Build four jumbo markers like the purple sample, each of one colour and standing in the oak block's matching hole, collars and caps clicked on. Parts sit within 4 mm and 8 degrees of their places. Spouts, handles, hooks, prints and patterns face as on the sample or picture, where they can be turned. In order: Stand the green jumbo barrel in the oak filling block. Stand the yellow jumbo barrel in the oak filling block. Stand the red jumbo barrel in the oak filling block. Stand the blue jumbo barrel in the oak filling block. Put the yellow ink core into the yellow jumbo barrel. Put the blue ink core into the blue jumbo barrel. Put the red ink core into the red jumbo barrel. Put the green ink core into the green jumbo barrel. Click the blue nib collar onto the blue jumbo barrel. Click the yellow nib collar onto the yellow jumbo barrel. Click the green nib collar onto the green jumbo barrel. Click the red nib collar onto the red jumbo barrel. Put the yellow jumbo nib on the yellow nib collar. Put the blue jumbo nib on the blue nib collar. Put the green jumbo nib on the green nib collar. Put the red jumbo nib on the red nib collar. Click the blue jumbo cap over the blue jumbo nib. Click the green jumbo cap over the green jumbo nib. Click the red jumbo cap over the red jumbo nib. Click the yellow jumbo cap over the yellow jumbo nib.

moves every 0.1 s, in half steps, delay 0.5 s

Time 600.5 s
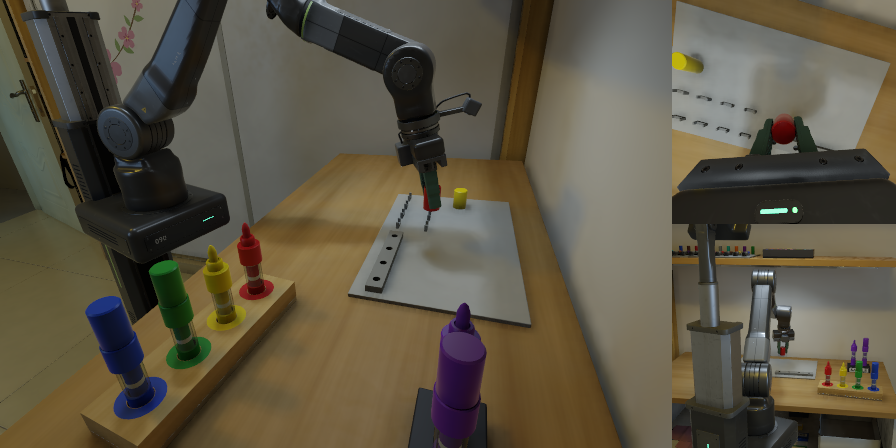C526 R538565405522598501502500400029e458460441

R410468456
R410470456
R410470454
R410470454
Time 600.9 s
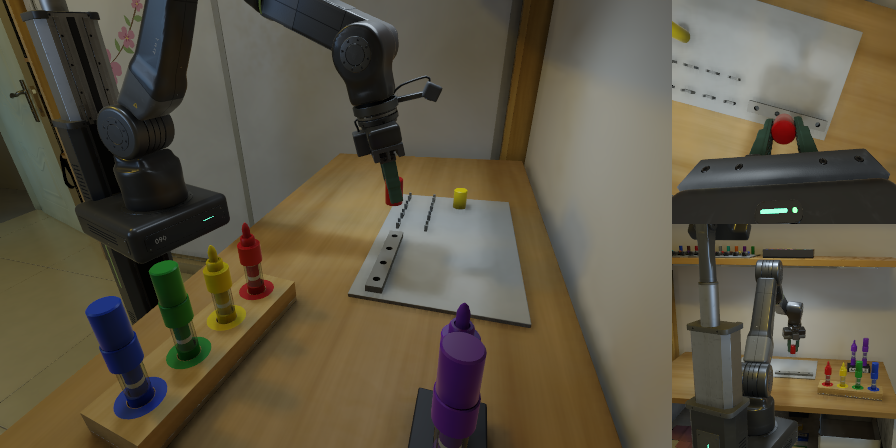C526 R520557395521598500502500400029e444449438

R408472455
R408476455
R410478456
R412484457
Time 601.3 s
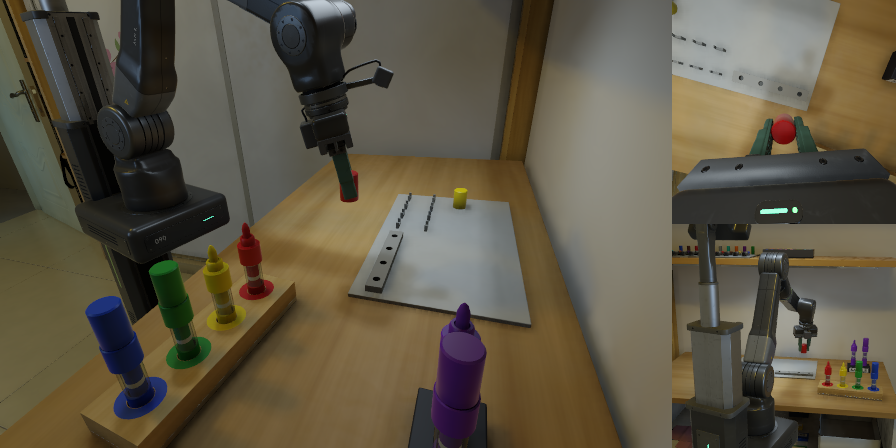C526 R500551385521598500502500400029e431442436

R419490459
R440502472
R463512484
R484514492
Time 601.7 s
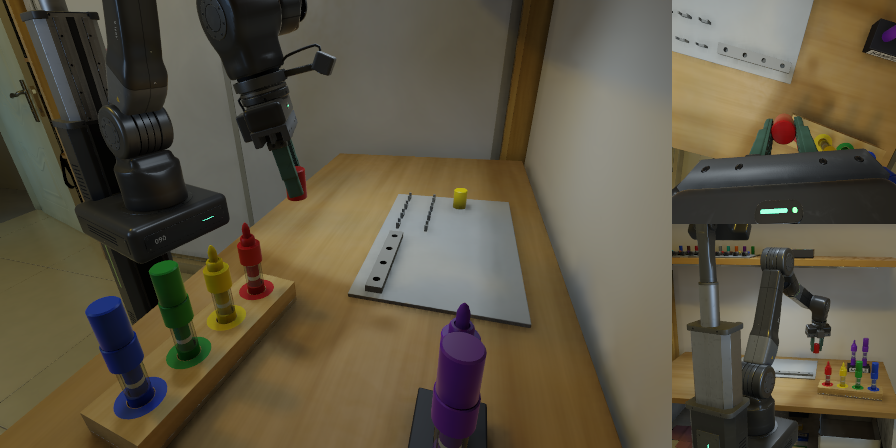C526 R481545375521598500502500400029e419437434

R494512498
R499510502
R499506502
R499504502
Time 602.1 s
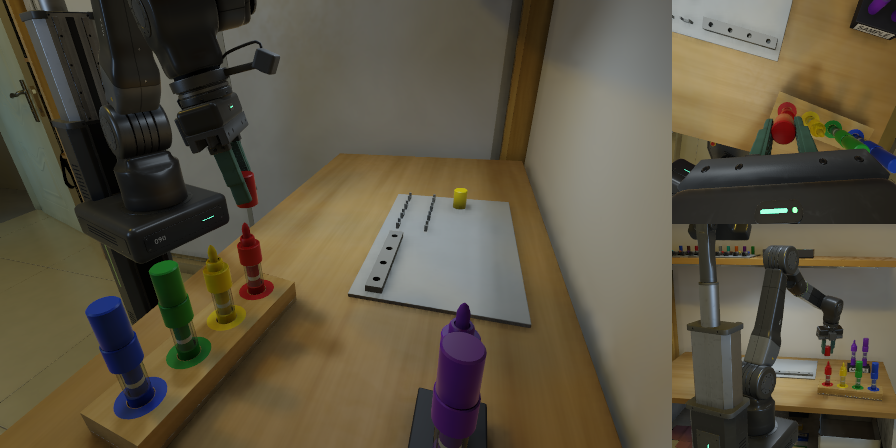C526 R466545367521598501502500400029e412435432

hold
hold
hold
hold
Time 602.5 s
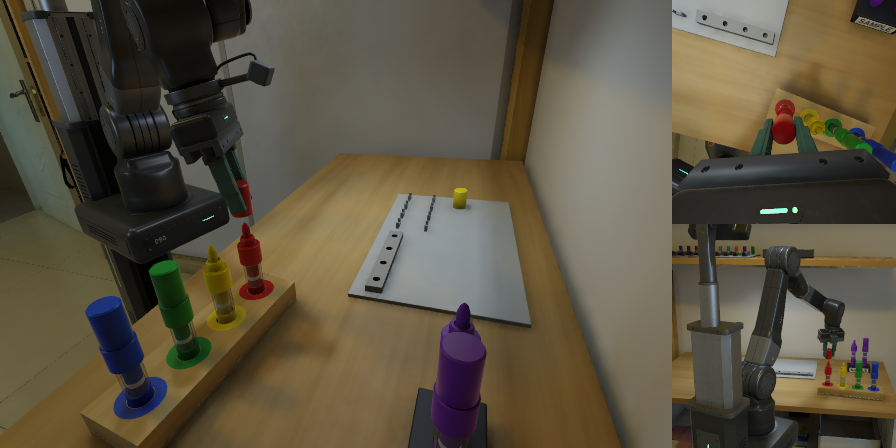C526 R465547367521598500502500400029e412436431

hold
R499500504
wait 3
R500512500
R501526498
R501534498
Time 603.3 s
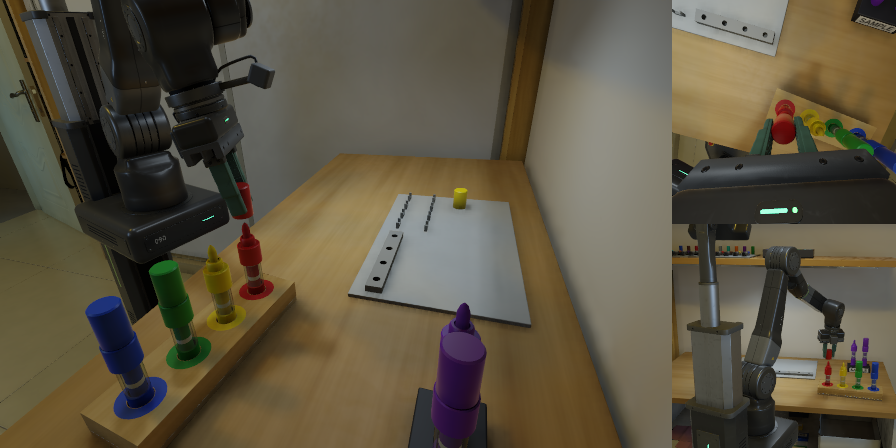C526 R465548367521598500502500400029e413436431

R500532500
R499524502
R497514501
R497506501
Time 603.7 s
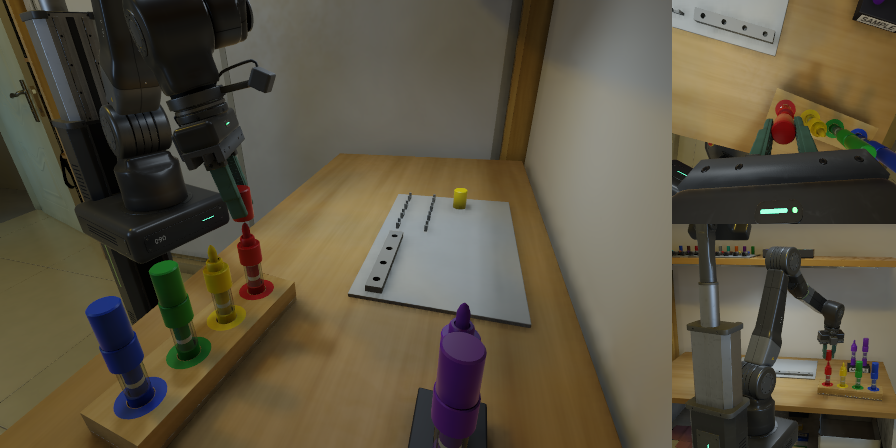C526 R465550367521598500502500400029e413436430

R497504501
hold
R499500502
hold
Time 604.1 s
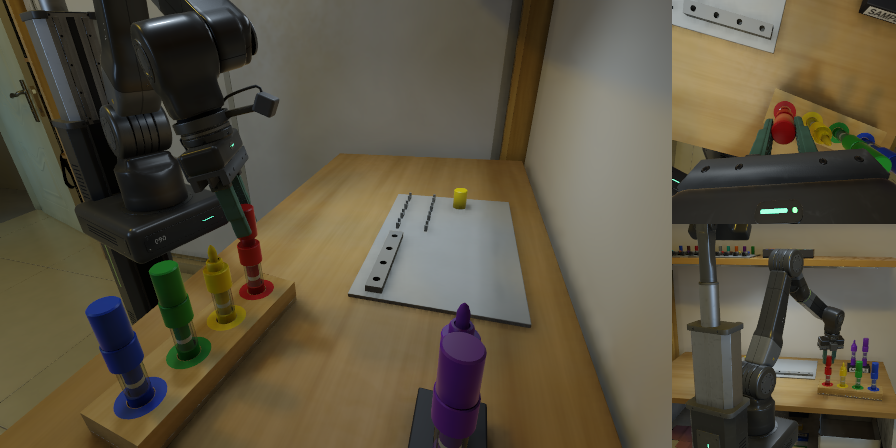C526 R465556366521598500502500400029e416438427

hold
R499506502
R499514502
R499518502
R499516502
R499524502
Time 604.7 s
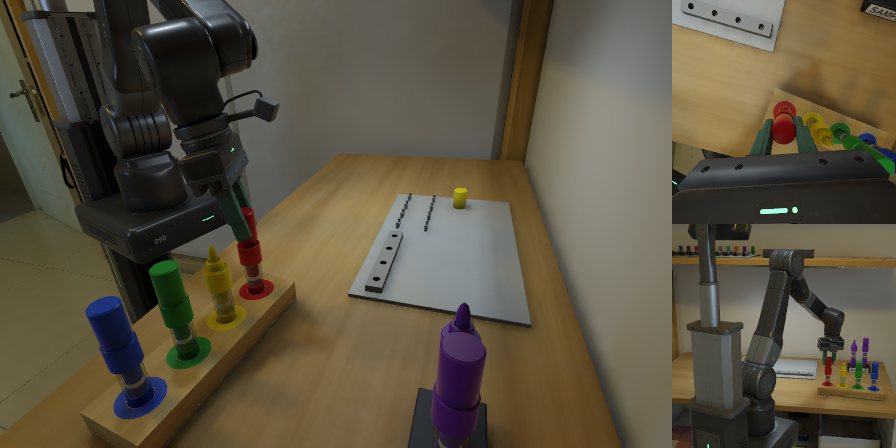C526 R465557366521598500502500400029e417439426

R499530502
hold
hold
R499514502
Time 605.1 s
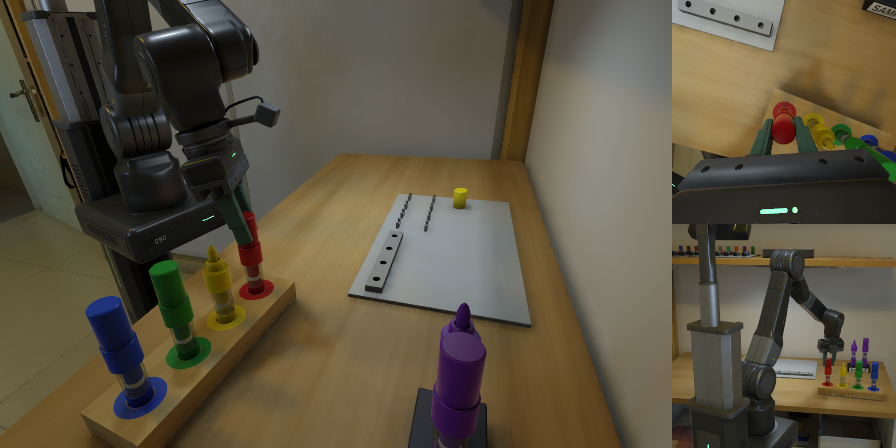C526 R465559366521598500502500400029e418439426

R499502502501500503513
R499498502
hold
hold
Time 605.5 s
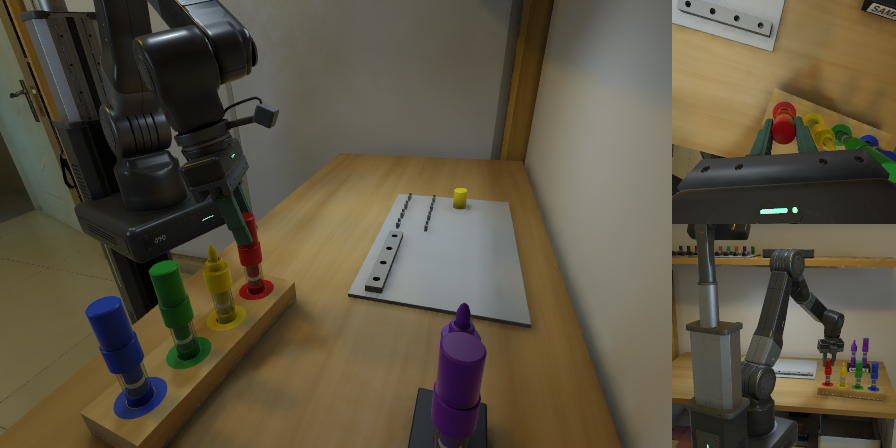C526 R465559366522598500502499400029e418439425

hold
hold
hold
hold
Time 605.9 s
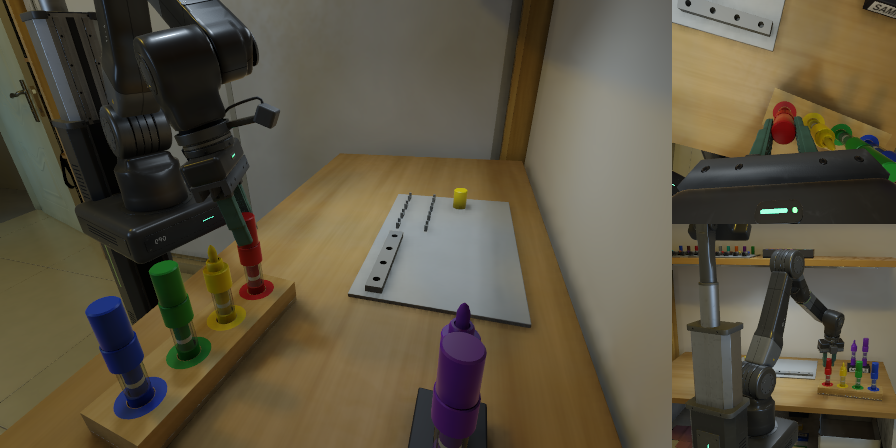C526 R465559366521598501502500400029e417439426

R500480500
R499460502500500500505
R500442504
R507436509
R531446526
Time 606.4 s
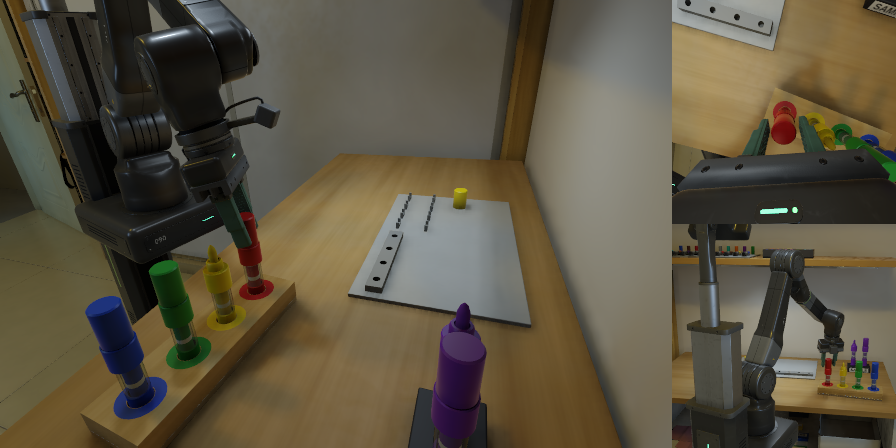C526 R465559366521598500502500400042e418439426

R555462548499500502500
R572478560499500504500
R580490566
R581502568501500503500
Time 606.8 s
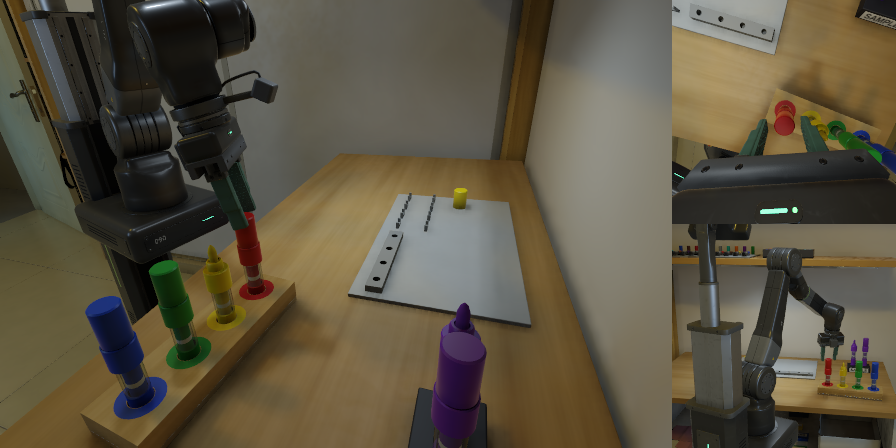C526 R465550367521598500502500400047e415437429

R581506568500500504500
R582510566500500504500
R580512566500500504500
R580514568500500504500
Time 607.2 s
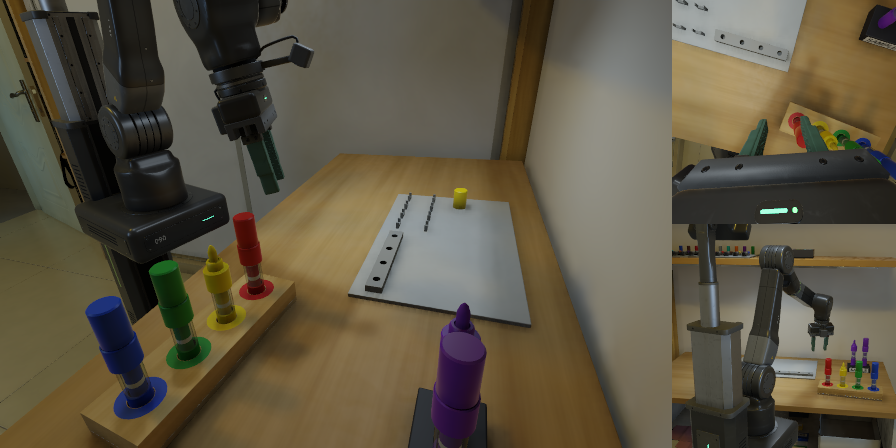C526 R478543377519598500502499400047e415435436

R580514568500500504500
R578516567500500504500
R578518565500500504500
R578520565500500504500
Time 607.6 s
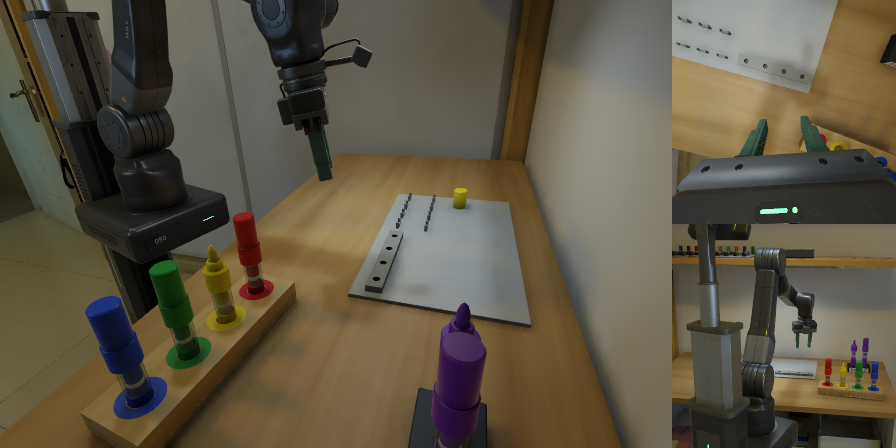C526 R496545391515599500502500400047e423437440

R578522565500500504500
R578522565500500504500
R578524565
R576526564501500503500
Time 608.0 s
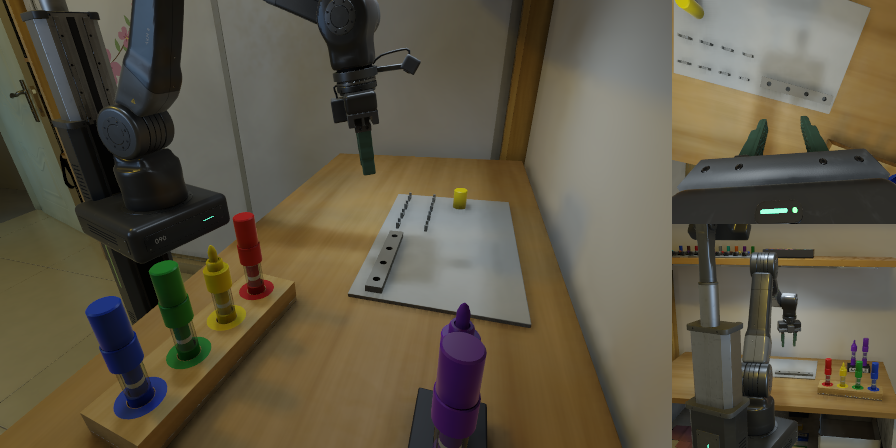C526 R513548405511599500502500400047e435442444

R576526564500500504500
R577528563500500504500
R577528563500500504500
R575530562
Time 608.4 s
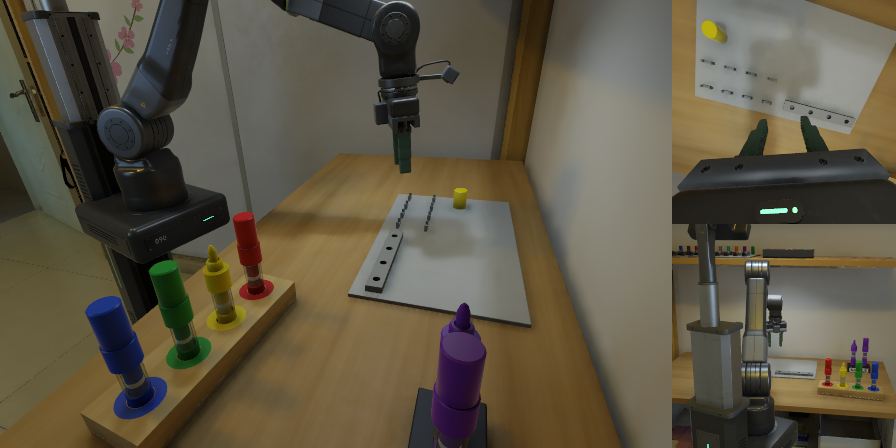C526 R531553420507600500502500400047e448450449

R575534562499500502500
R570538558499500502500
R564540553
R544534537502500501500
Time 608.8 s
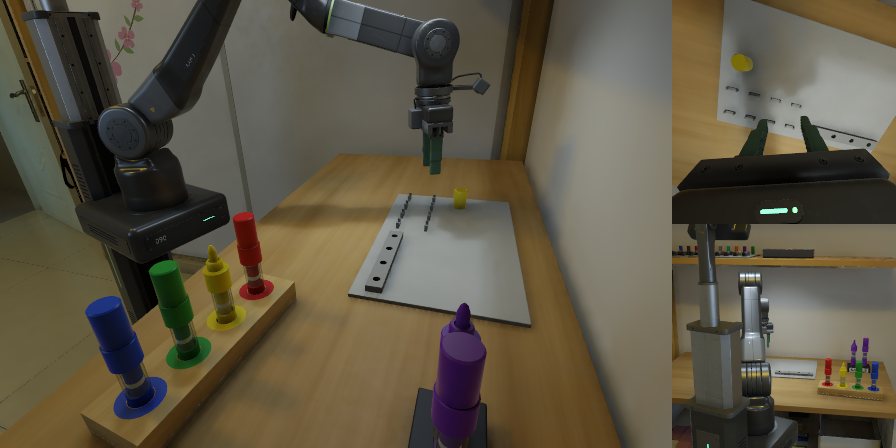C526 R548559434503600500502500400047e462462455

R525528520
R510520508
R501514503
R497508501
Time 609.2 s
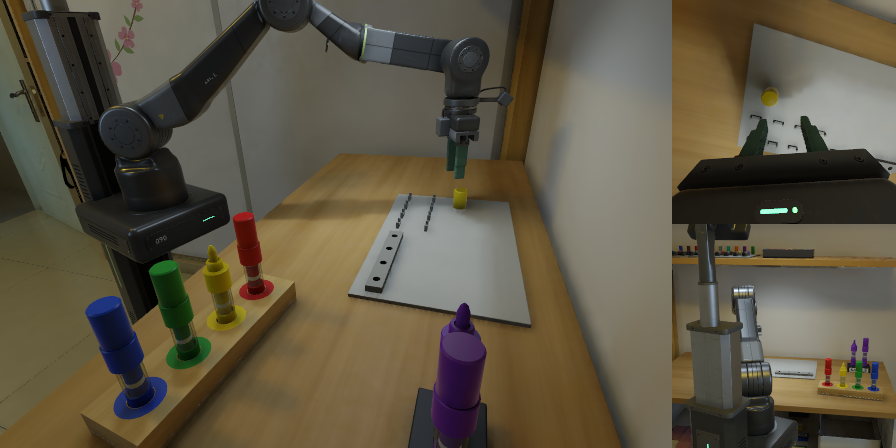C526 R564567447501600499502499400047e475478462

R498504499
R498502499
hold
hold
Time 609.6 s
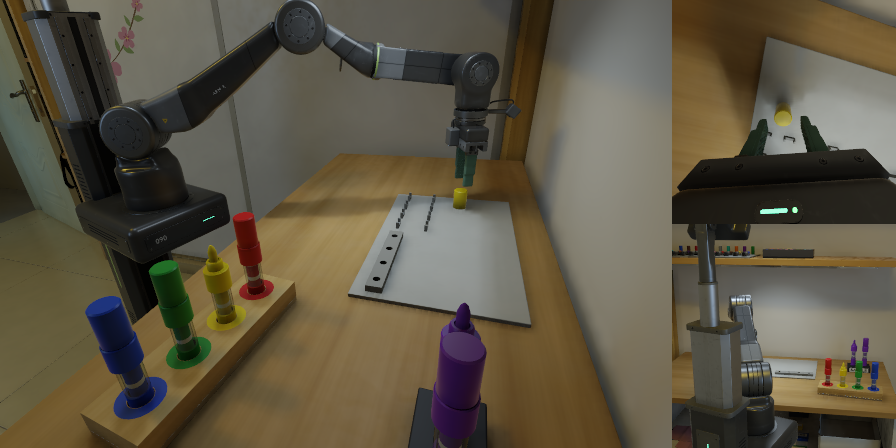C526 R569573451500600500502500400047e481489464

hold
hold
hold
R496498499
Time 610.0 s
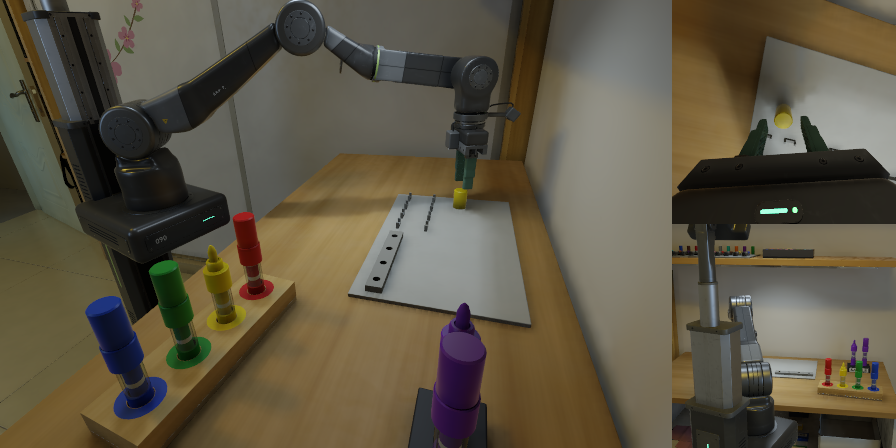C526 R569575451500600500502500400047e481490464

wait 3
R496510500500498500500
R493526502
R493542502
R497546501
R497538501
R498524499
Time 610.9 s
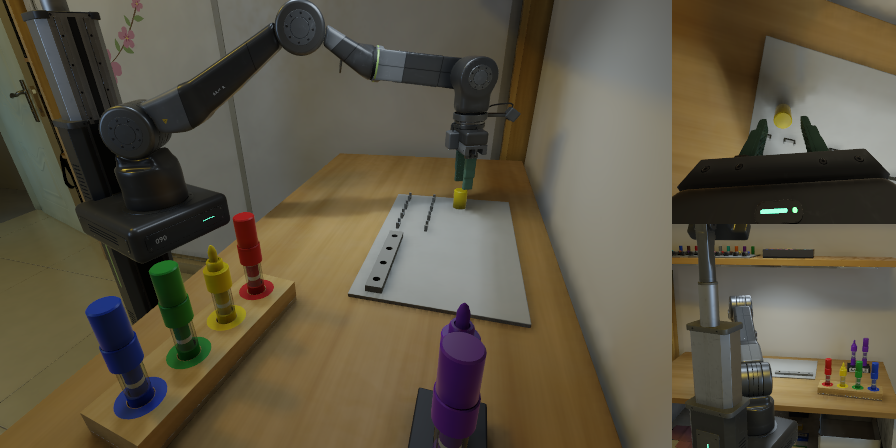C526 R569575451500600500502500400047e481489464

R498508499
hold
hold
R498498499498500499471
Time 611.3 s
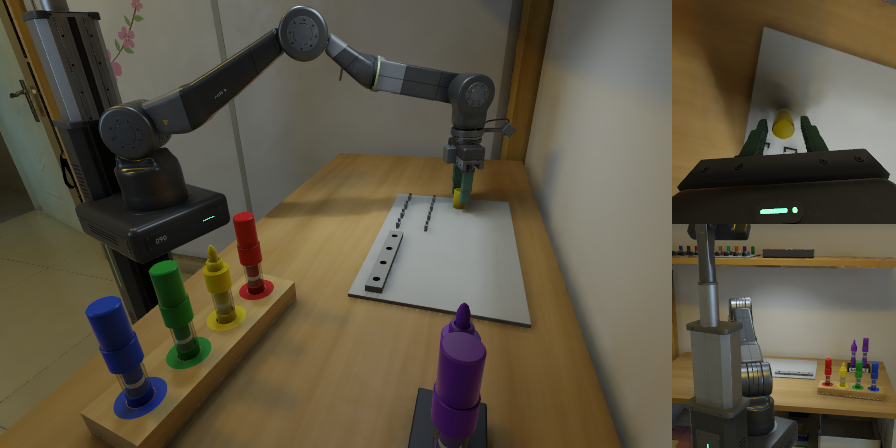C526 R569584451500600500502500400047e482492464

hold
R496498500500500500500
hold
hold
hold
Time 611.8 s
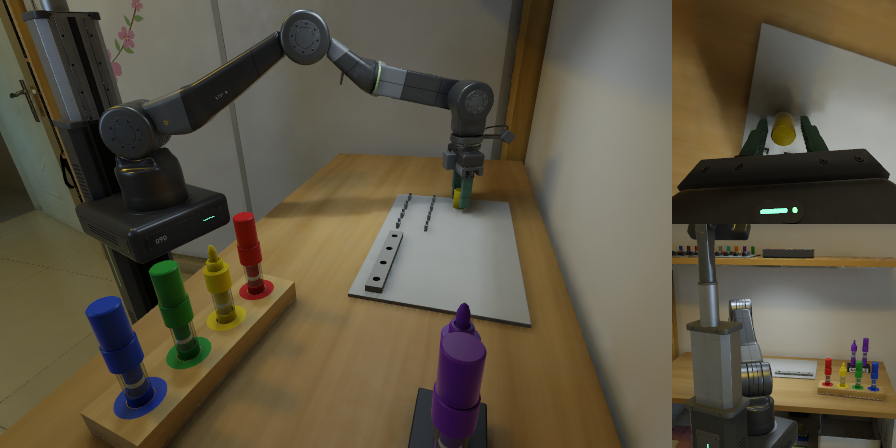C526 R569586451500600500502500400047e483494465

hold
hold
hold
hold
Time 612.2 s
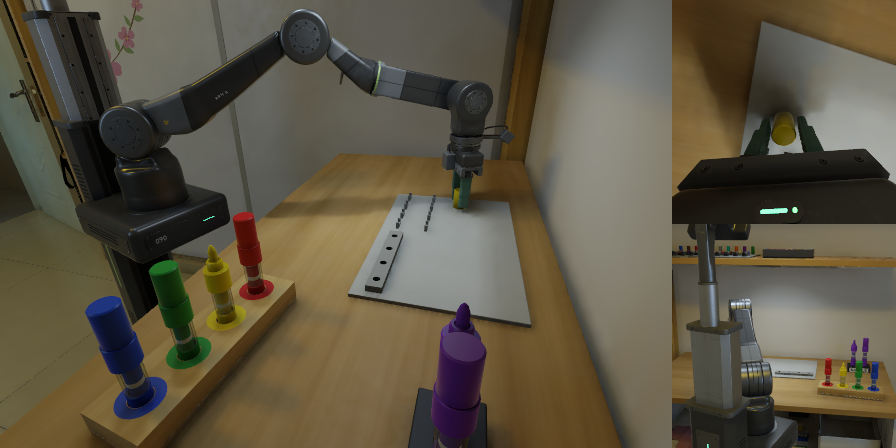C526 R568587451500600500502500400030e483494465

R497478497
R490458492
R469442474
R446440455
R432440441
R426448434
R422454433
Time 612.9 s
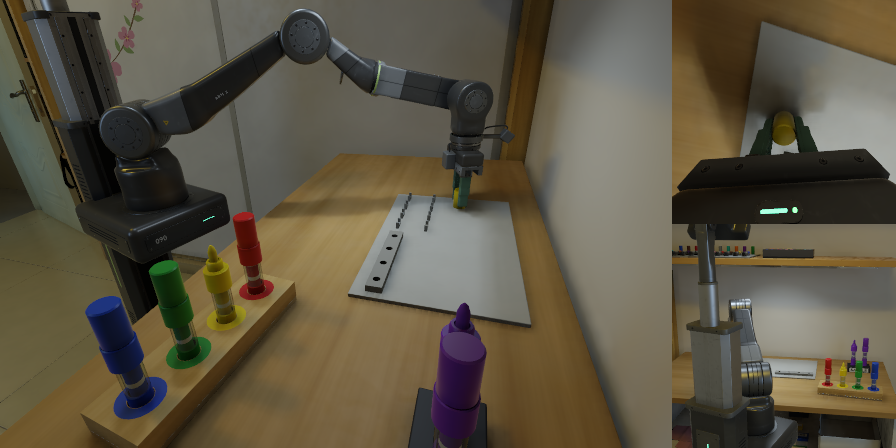C526 R568585451500600500502500400029e483493465

R420458432
R421462430
R421464430
R419466430
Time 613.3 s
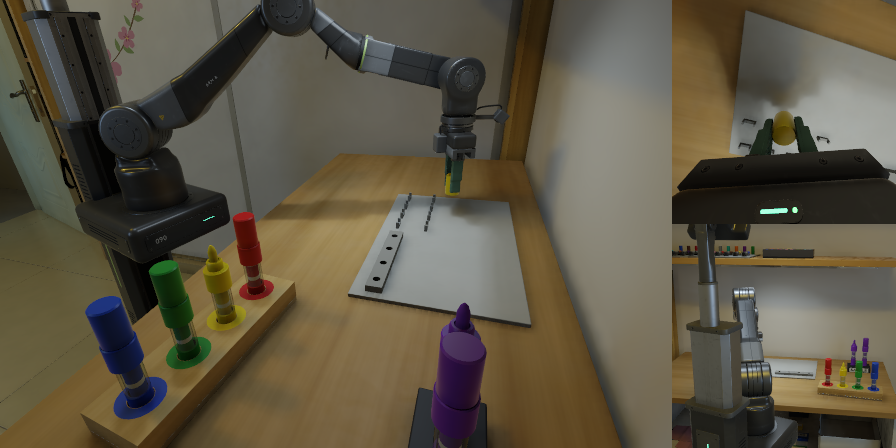C526 R559573442501600500502500400029e475478460

R419466430
R419468430
R419470430
R418472427
